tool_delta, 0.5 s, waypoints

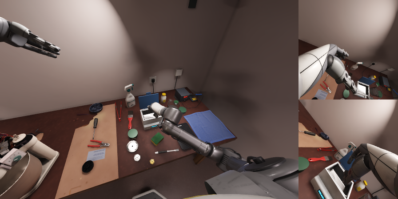R 23 571 486, -15 91 39, -63 -40 67, 14, tips 16 28 123, 18 69 124, 6 47 80, -11 43 71. L -367 113 423, 68 62 38, 65 -28 -71, 104, tips 9 10 133, 25 -112 135, 7 -113 135, -11 -113 131. Camera 817, 0 67 74, 100 0 0

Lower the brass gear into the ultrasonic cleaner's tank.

R568416513500506455492t501505500i499499500m500500501r499500500 L500500500500500500500
